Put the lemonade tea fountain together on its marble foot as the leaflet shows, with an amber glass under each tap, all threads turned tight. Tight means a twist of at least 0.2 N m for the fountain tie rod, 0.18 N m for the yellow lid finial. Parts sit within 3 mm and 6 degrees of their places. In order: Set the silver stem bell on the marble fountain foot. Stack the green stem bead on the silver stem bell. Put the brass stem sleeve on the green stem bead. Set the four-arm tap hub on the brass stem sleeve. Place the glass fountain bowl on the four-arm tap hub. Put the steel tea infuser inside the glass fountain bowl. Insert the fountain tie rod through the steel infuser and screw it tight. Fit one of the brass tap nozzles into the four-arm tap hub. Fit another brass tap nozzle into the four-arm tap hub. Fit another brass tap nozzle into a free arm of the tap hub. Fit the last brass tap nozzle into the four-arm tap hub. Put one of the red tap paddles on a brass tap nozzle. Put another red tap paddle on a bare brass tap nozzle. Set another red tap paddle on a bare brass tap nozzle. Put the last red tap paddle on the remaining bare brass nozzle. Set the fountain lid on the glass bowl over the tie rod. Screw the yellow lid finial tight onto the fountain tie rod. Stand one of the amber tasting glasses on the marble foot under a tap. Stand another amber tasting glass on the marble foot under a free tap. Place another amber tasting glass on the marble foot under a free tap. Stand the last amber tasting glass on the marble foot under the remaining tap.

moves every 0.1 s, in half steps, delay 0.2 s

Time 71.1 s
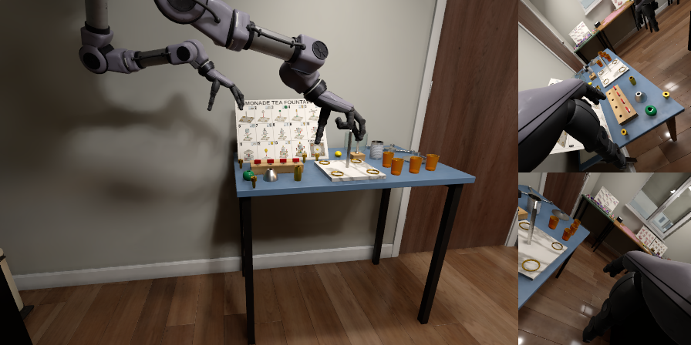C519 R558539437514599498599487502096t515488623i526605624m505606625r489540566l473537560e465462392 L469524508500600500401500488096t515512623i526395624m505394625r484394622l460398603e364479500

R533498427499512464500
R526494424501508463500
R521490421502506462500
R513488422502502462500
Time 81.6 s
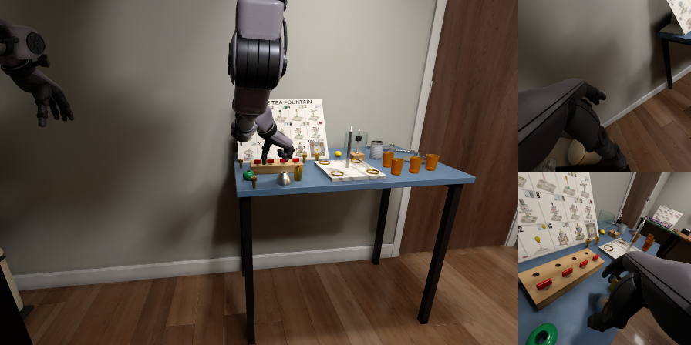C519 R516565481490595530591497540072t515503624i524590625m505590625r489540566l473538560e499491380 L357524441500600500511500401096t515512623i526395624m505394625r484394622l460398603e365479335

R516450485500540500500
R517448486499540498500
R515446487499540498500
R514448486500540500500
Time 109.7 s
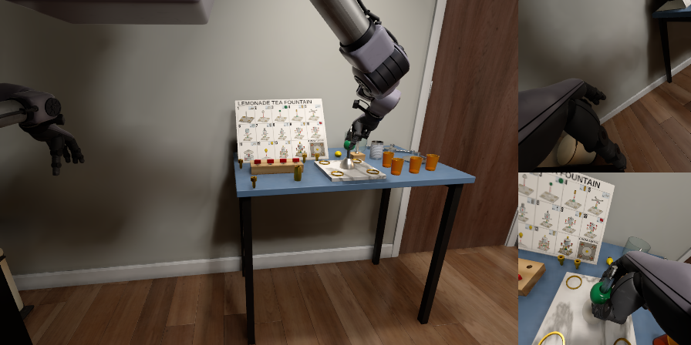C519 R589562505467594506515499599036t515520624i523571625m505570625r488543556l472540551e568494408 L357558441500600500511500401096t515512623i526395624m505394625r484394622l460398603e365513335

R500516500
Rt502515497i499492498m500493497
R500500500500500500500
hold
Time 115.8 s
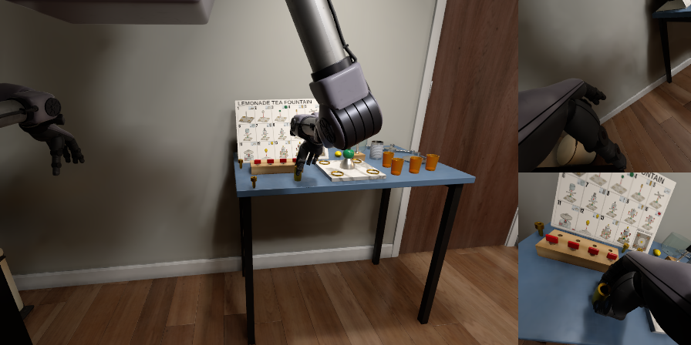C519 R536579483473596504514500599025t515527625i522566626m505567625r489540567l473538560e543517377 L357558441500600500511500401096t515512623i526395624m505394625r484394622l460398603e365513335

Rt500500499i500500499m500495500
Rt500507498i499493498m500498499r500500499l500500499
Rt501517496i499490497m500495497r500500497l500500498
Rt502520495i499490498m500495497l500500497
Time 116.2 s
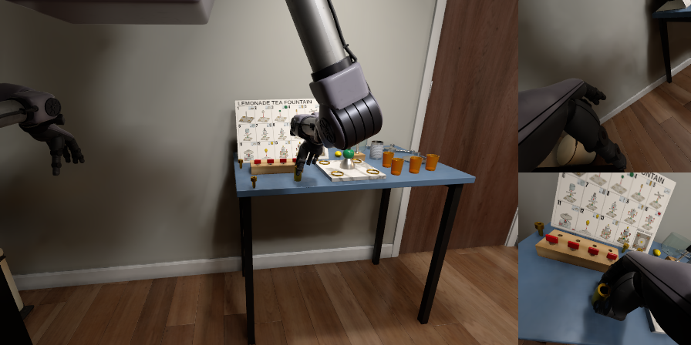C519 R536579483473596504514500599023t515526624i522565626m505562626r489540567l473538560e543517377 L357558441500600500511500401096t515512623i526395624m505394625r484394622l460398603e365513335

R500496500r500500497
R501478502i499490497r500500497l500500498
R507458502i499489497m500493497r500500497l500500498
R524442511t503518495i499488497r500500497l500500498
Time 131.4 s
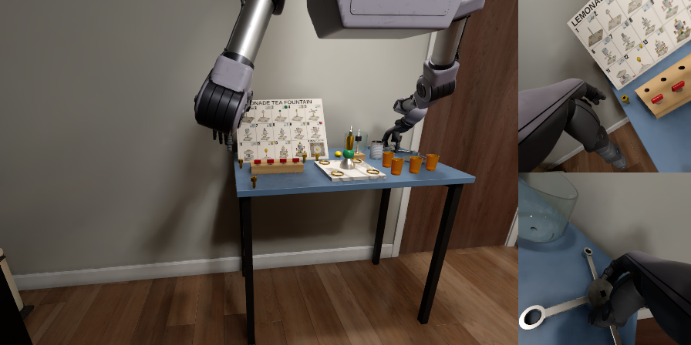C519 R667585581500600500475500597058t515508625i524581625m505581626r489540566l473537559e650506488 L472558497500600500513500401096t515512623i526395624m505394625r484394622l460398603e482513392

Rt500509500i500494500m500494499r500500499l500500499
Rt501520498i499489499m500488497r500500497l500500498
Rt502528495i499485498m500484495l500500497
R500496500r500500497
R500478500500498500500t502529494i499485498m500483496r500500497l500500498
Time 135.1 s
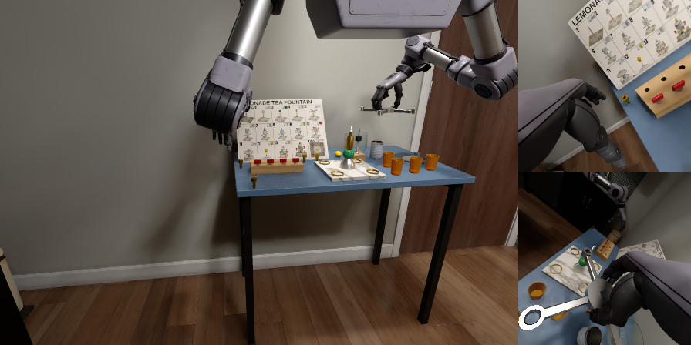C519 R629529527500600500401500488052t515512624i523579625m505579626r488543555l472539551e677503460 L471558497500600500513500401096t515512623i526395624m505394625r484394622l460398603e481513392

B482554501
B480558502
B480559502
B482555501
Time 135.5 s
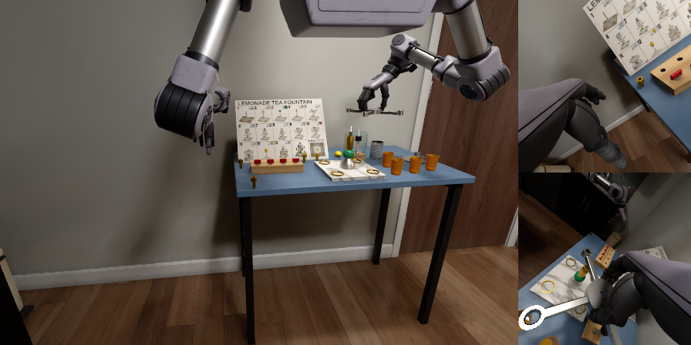C519 R610529518500600500401500487052t515512624i523579625m505579626r488543555l472539551e660503452 L452558487500600500513500401096t515512623i526395624m505394625r484394622l460398603e464513384

B484547501
B488534501
B493520501
hold
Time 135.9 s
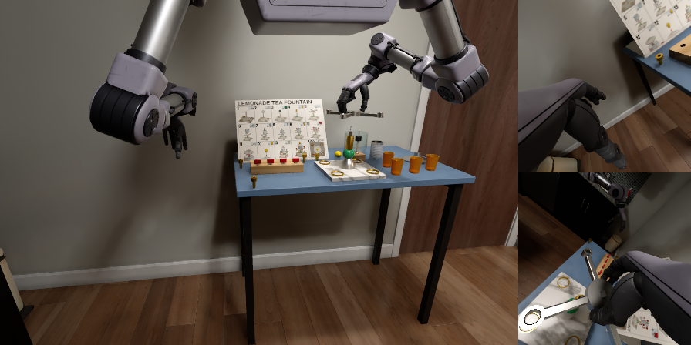C519 R588529508500600500401500487052t515512624i523579625m505579626r488543555l472539551e638503442 L430558476500600500514500401096t515512623i526395624m505394625r484394622l460398603e442513372

R503498503
hold
hold
hold
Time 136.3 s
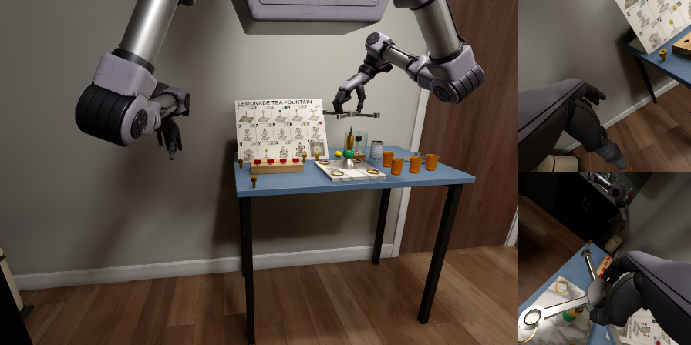C519 R586529506500600500401500487052t515512624i523579625m505579626r488543555l472539551e633503439 L428558475500600500514500401096t515512623i526395624m505394625r484394622l460398603e438513370

hold
hold
hold
hold
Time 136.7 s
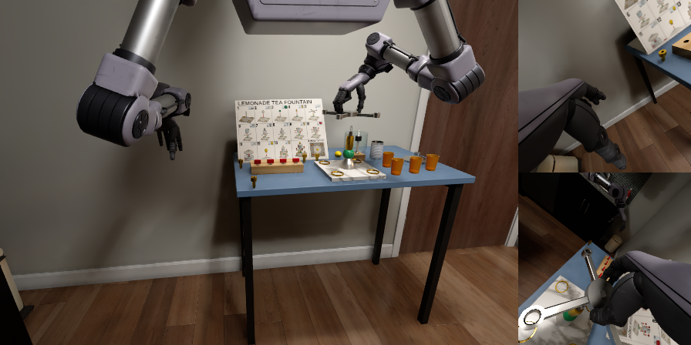C519 R586529506500600500401500487052t515512624i523579625m505579626r488543555l472539551e633503440 L427558475500600500514500401096t515512623i526395624m505394625r484394622l460398603e438513370

hold
R507512496497500500500
R513526494497502500500
R513538494497502500500
R512540495497502500500
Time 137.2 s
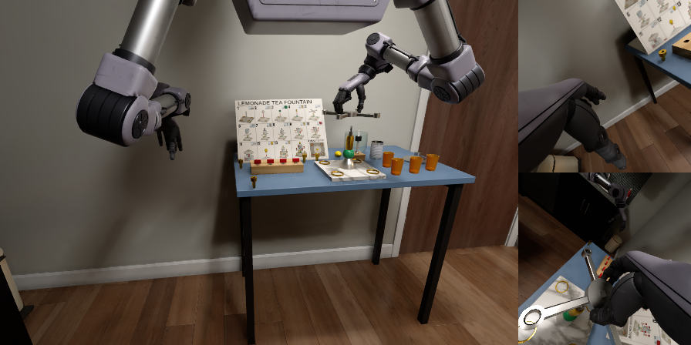C519 R586530506500600499401500487052t515512624i523579625m505579626r488543555l472539551e633503439 L427558475500600500514500401096t515512623i526395624m505394625r484394622l460398603e438513370

R506526498
hold
hold
hold
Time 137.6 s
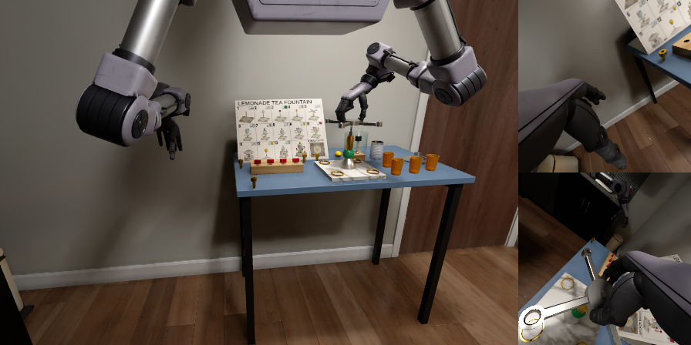C519 R588537505500600497401500488052t515512624i523579625m505579626r488543555l472539551e632504436 L427558475500600500514500401096t515512623i526395624m505394625r484394622l460398603e438513370

hold
hold
R501498502
hold
R501498502
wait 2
R500502500
R500506500
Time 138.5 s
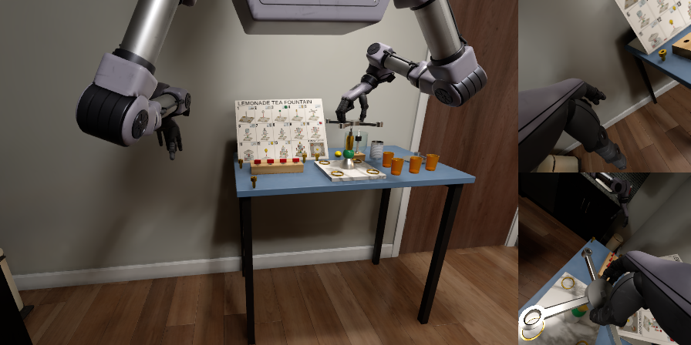C519 R589537505500600497401500488052t515512624i523579625m505579626r488543555l472539551e633504436 L427558475500600500514500401096t515512623i526395624m505394625r484394622l460398603e438513370

R500510500
R500510500
R500510500
R500510500
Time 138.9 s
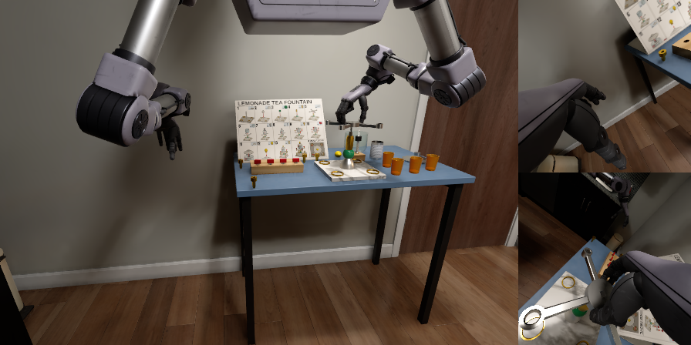C519 R589539505500600497401500488052t515512624i523579625m505579626r488543555l472539551e632505436 L427558475500600500514500401096t515512623i526395624m505394625r484394622l460398603e438513370

R500510500
R500510500
R500510500
R500510500
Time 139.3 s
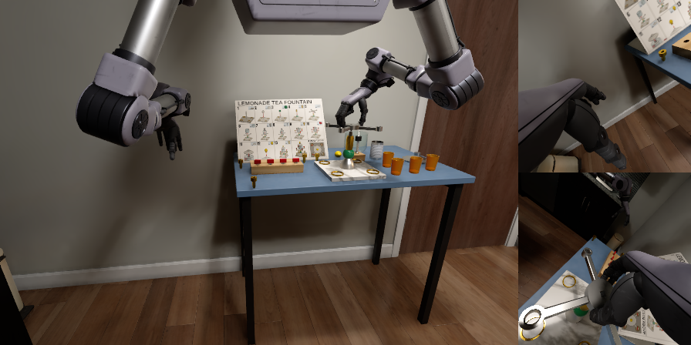C519 R589541505500600497401500488052t515512624i523579625m505579626r488543555l472539551e630506435 L427558475500600500514500401096t515512623i526395624m505394625r484394622l460398603e438513370

R498510501
R498510501
R500510500
R500510500
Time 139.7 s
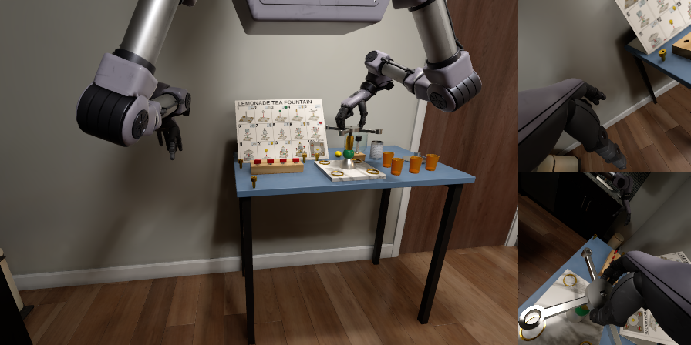C519 R588544505500600497401500488052t515512624i523579625m505579626r488543555l472539551e629507435 L427558475500600500514500401096t515512623i526395624m505394625r484394622l460398603e438513370

R501510502499498498500
R500512500499496498500
R500512500500494500500
hold
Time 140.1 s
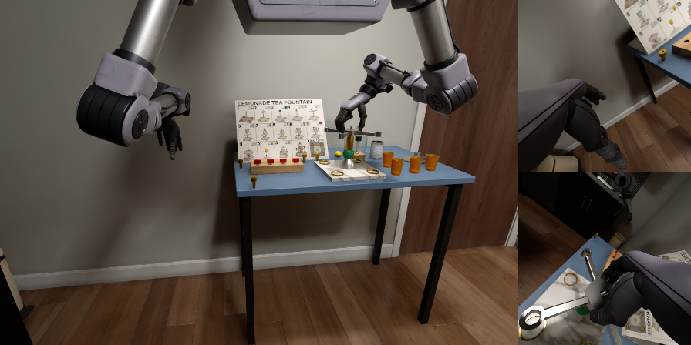C519 R588546505501600497401500487052t515512624i523579625m505579625r488543555l472539551e627509435 L427558475500600500514500401096t515512623i526395624m505394625r484394622l460398603e438513370

R500502500500498500500
hold
hold
R502500499t501521497i500490499m500488497l500501500
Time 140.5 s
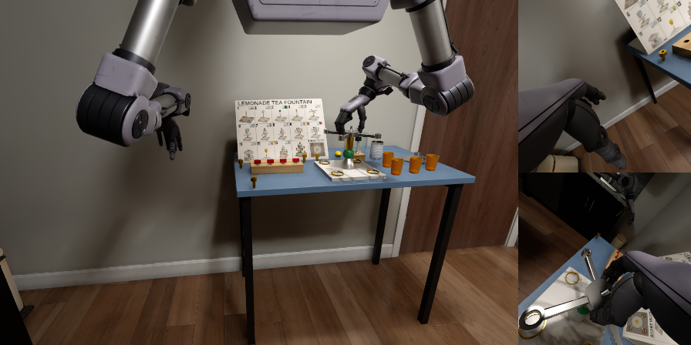C519 R588548505500600497401500485052t515512624i523579625m505579625r488543555l472539551e625510435 L427558475500600500514500401096t515512623i526395624m505394625r484394622l460398603e438513370

Rt500506500i500497500m500496500l500501500
Rt500499500i500501500m500501500l500499500
Rl500499500
Rt501500500i500501500m500501500
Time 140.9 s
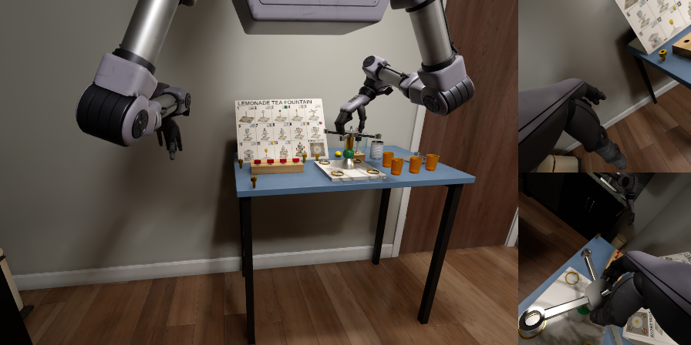C519 R588548505500600497401500485054t515511625i523580625m505579626r488543555l472540551e625510435 L427558475500600500514500401096t515512623i526395624m505394625r484394622l460398603e438513370

Rt501500500i500501500
Rt500497500i500503500m500503500
Rt500494500i501507500m500508500r500499503l500499503
Rt500492500i501509500m500512499r500498506l500499504
R501498502t500491500i501511500m500511500r500498508l500499506
R501480504500502500500t500491500i501511500m500510500r500498506l500499505
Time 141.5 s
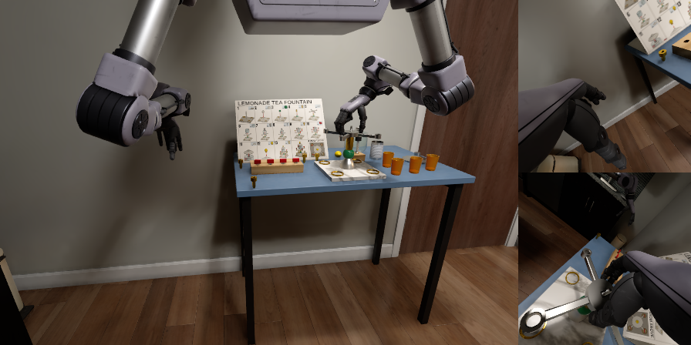C519 R589548505501600497401500485065t515506625i524586625m505586626r488542557l473539552e625510435 L427558475500600500514500401096t515512623i526395624m505394625r484394622l460398603e438513370

R504460507500504500500t500490500i501509501m500509500r500499505l500499504
R512450521500510500500t500490499i501510499m500510500r500500503
R519448536501516502500t500492499i501507499m500509500
R528452557501526502500l500500501
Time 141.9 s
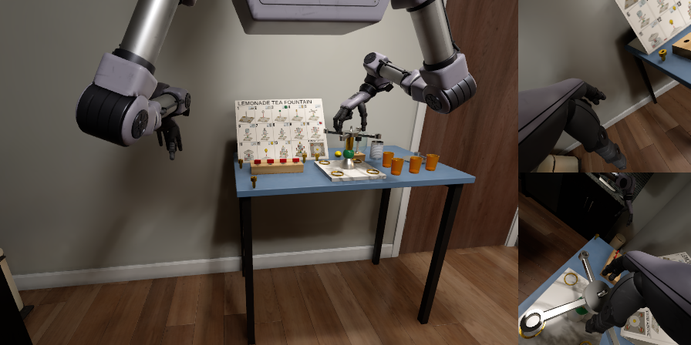C519 R589544506501600497401500486087t515496625i525598626m505597626r489540564l473537558e628508436 L427558475500600500514500401096t515512623i526395624m505394625r484394622l460398603e438513370

R535458572501534502500
R539464576501536502500
R541464578503536503500i500501500
R541464578503536503500
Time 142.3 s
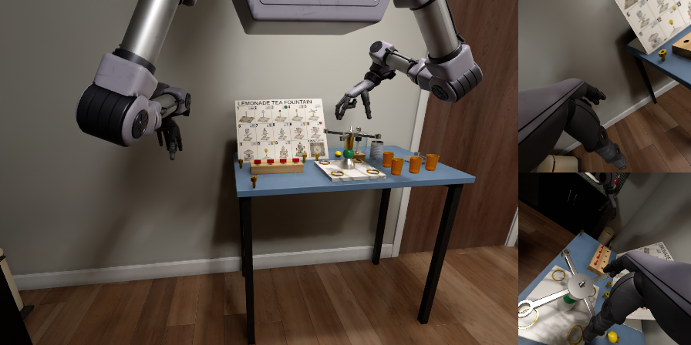C519 R595533519499600498400499507096t515488623i526605625m505606626r489540566l473537559e634500445 L427558475500600500514500401096t515512623i526395624m505394625r484394622l460398603e438513370

R541464578503538500500
R540464581503538500500
R540464581504538502500
R538466578503536503500
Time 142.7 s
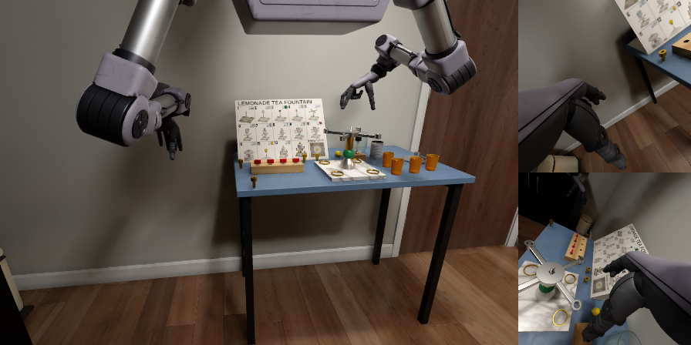C519 R604525535497600499406497533096t515488623i526604625m505606626r489540566l473537559e634496453 L427558475500600500514500401096t515512623i526395624m505394625r484394622l460398603e438513370

R538470575501538502500
R534482570503536500500
R533492566503536500500
R530508558503536500500
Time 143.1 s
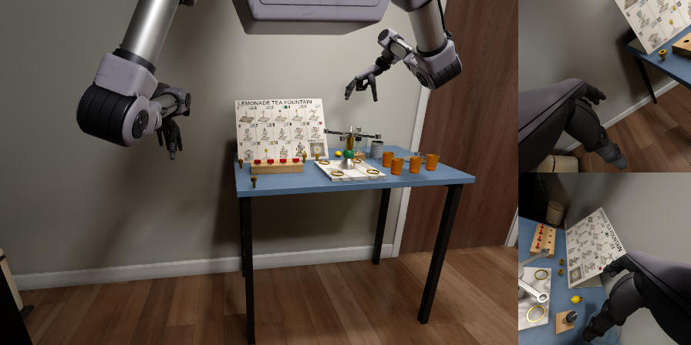C519 R611519549495600501416495554096t515488623i526604625m505606626r489540566l473537560e631494461 L427558475500600500514500401096t515512623i526395624m505394625r484394622l460398603e438513370

R527520552503538500500
R522538546504538499500
R519552539504538499500
R514568533503538500500
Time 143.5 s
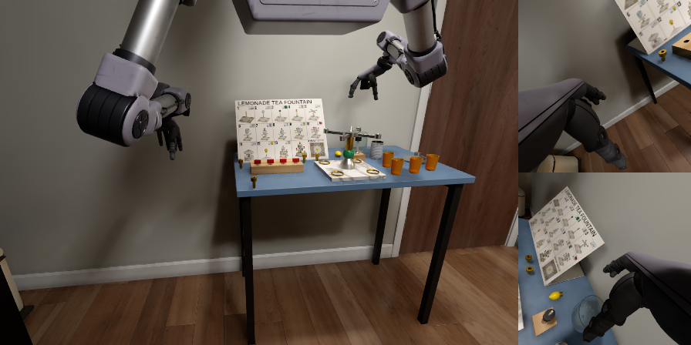C519 R619520563494600504436493577096t515488623i526604625m505606626r489540566l473537560e624494468 L427558475500600500514500401096t515512623i526395624m505394625r484394622l460398603e438513370

R513578528502536499500
R512590524503536497500
R509594521504538499500
R508596516504538499500
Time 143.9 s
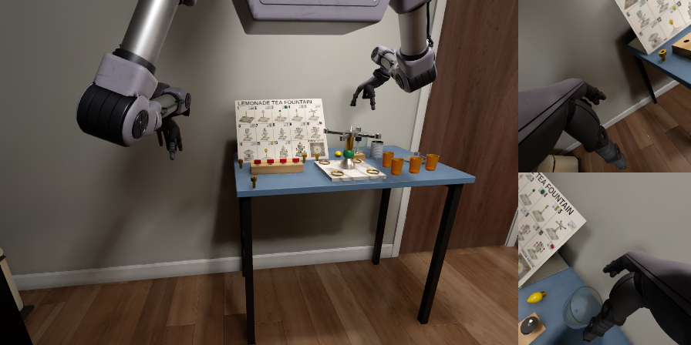C519 R622534571496600507459492591096t515488623i526604625m505606626r489540566l473537560e617499468 L427558475500600500514500401096t515512623i526395624m505394625r484394622l460398603e438513370

R507588518503534497500
R506568513503526497500
R503548510502518499500
R501526504
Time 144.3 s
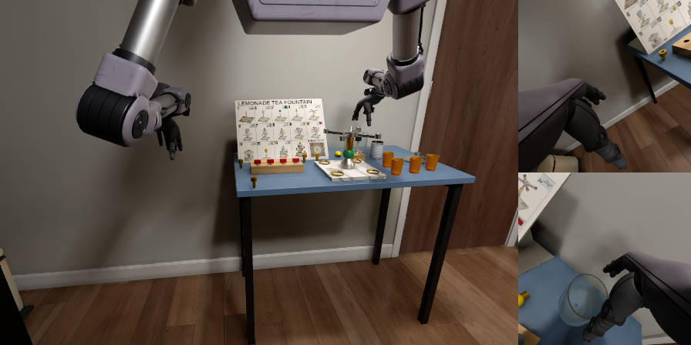C519 R624550574498600509480490598096t515488623i526604625m505606626r489540566l473537560e611502468 L427558475500600500514500401096t515512623i526395624m505394625r484394622l460398603e438513370

hold
hold
hold
R500502500500502500500
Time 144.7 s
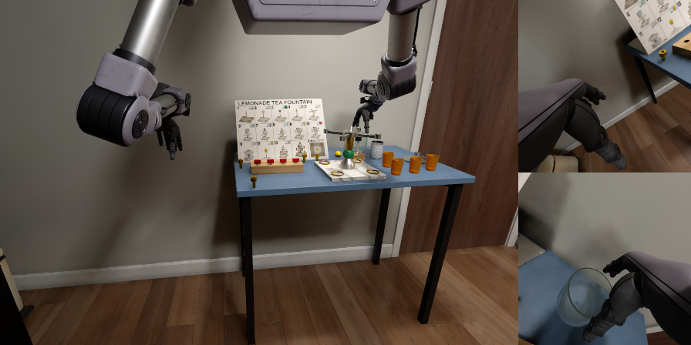C519 R625557576499599510488490599096t515488623i526604625m505606626r489540566l473537560e608503470 L427558475500600500514500401096t515512623i526395624m505394625r484394622l460398603e438513370

R500500500
hold
hold
hold
Rt500499500i500503499
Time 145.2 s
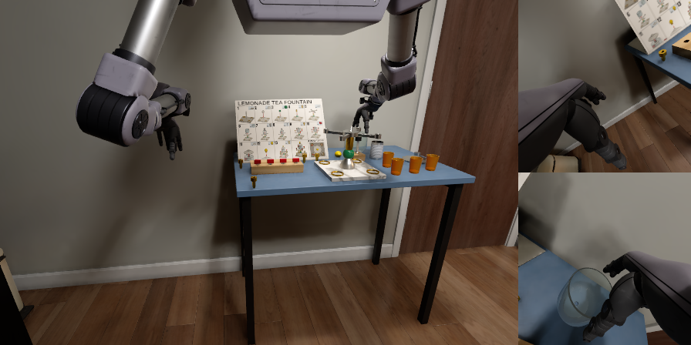C519 R625557576499599510489490599096t515488623i526604625m505606626r489540566l473537560e607503470 L427558475500600500514500401096t515512623i526395624m505394625r484394622l460398603e438513370

Rt500493497i501511495m500505497r500500506l500500501
Rt500484492i502520488m500512492r500509528l501499514
Rt501479488i503524483m500520486r497547547l496522540
Rt501482487i502519484m500519485r493585532l487564539
Rt501488491i501511489r493578512l482587508
Rt500494494m500509492l485569483
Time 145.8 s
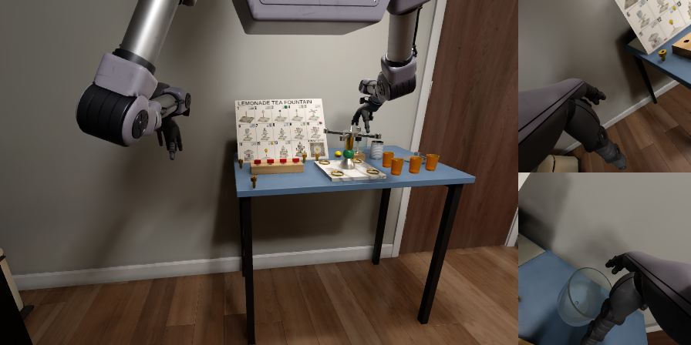C519 R625557576499599510489490599096t515474616i528621616m505617619r489548594l473537576e608503470 L427558475500600500514500401096t515512623i526395624m505394625r484394622l460398603e438513370

Rr498516492
Rr499510494l498508490
Rt500502500i499495504m500495504r500499502l502493508
Rt500506504i499492507m500491508r501493507l502490511
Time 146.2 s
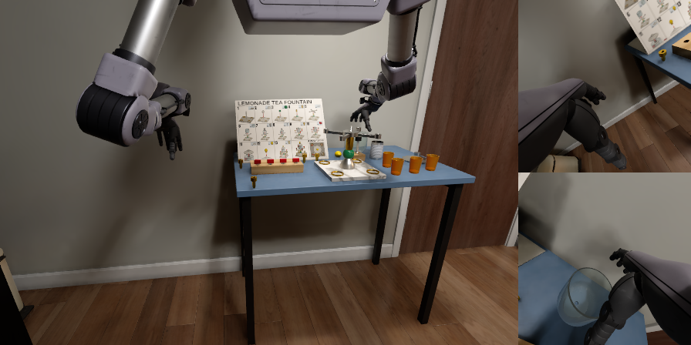C519 R625557576499599510489490599096t515462607i529632605m505632606r482626606l456622585e608503470 L427558475500600500514500401096t515512623i526395624m505394625r484394622l460398603e438513370

Rt500508507i499489509m500488510r501488510l502490510
Rt499510508i499489509m500489509r501490508l501497503
R492504506t499506506i499495504m500496504r500496503l500498502
R480510516t500504503i499495503m500496503r500497502
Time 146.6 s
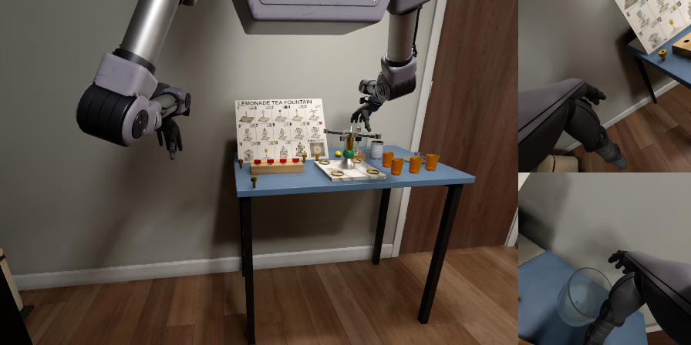C519 R625557576499599510489490599096t516467610i528625611m505625613r482623611l458614594e608503470 L427558475500600500514500401096t515512623i526395624m505394625r484394622l460398603e438513370

R474520522t500502501i500497502
R481534515t500502501r500499501
R492544506
R498544501t500501500
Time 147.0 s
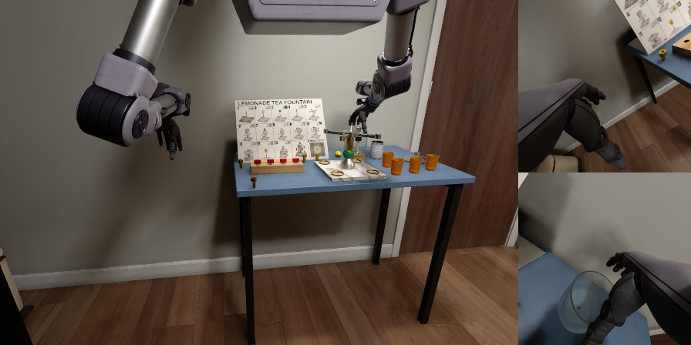C519 R621559578499599510489490599096t515474616i527617617m505618618r483617615l458612596e604502473 L427558475500600500514500401096t515512623i526395624m505394625r484394622l460398603e438513370

R500534500t500499500i500499501m500499501
R500516500t500506503i500495502m500497501
Rt500501500i500501500m500500501
Rt500500499i500501499m500501499
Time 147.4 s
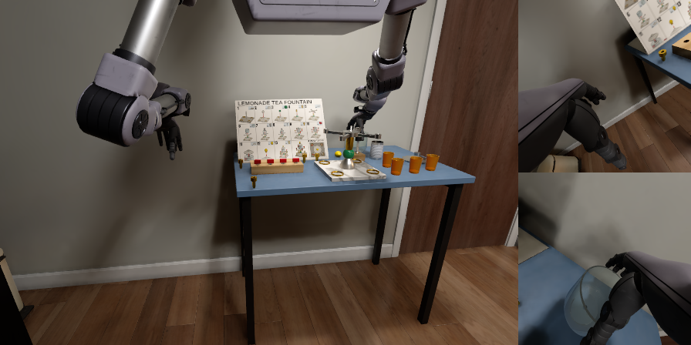C519 R620567579499599510489490599096t515476617i527616618m505617619r483617615l458612596e601499477 L427558475500600500514500401096t515512623i526395624m505394625r484394622l460398603e438513370

Rt500498498m500502499
Ri500497502m500497502r500496502l501497502
Rt500503501m500496503r501495503l501495503
Rt500505503i500496503m500495503l501495503
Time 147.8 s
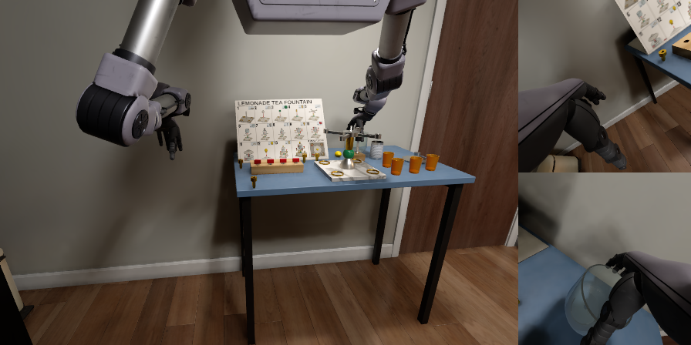C519 R620568579499599510489490599096t515477618i527616618m505617619r483617615l458612596e601499477 L427558475500600500514500401096t515512623i526395624m505394625r484394622l460398603e438513370

Rt500505503i499495503m500495503r500496503l501496503
Ri499495503m500495503r500496503l501496503
Rt500499499i500499500m500495503r500495503
Rt500493496m500495502r501494502l501496503
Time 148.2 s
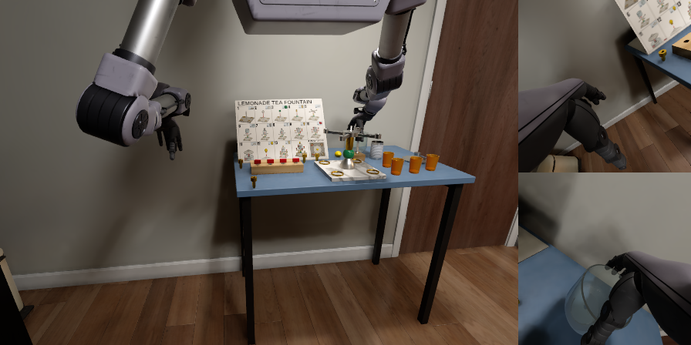C519 R620568579499599510489490599096t515481620i527612621m505612622r483612619l459606600e601499477 L427558475500600500514500401096t515512623i526395624m505394625r484394622l460398603e438513370

Rm500495501r501494501l501497502
Rt500507502i500497501m500498500r500496501
Rt500524507i499489504m500494501
Rt500539507i499481505m500490501
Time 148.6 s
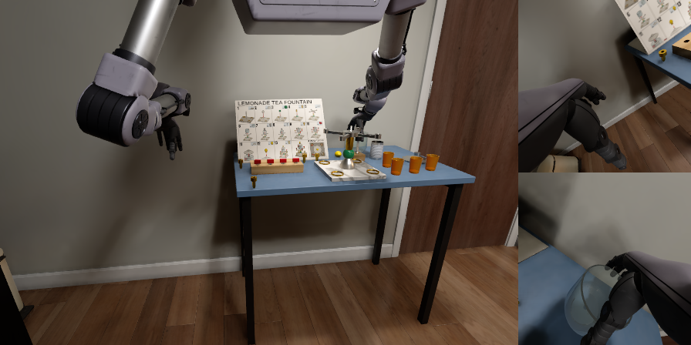C519 R620568579499599510489490599096t515478618i527611621m505607625r484605621l460602603e601499477 L427558475500600500514500401096t515512623i526395624m505394625r484394622l460398603e438513370

Rt501539504i499480505m500488502
R500490500500498500500i499479505m500486502l500499500
R499472498i499479505m500485502
R496446495502494499500i499478505m500483501r500499500
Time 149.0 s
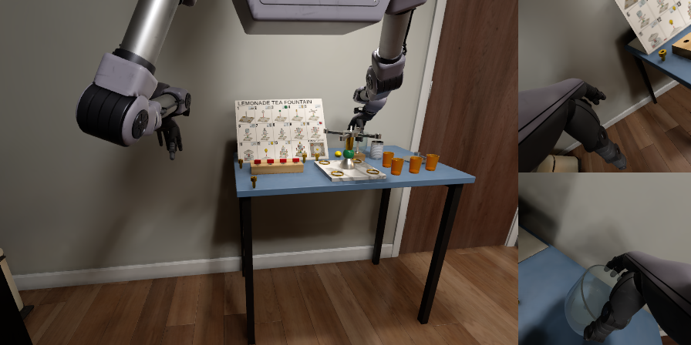C519 R621568579499599510489490599096t514490622i526608622m505608625r484604622l461601604e601499477 L427558475500600500514500401096t515512623i526395624m505394625r484394622l460398603e438513370

R494422487502484499500i498477505r500494501
R489404478500474500500
R490394472498466501500
R486388467498462501500
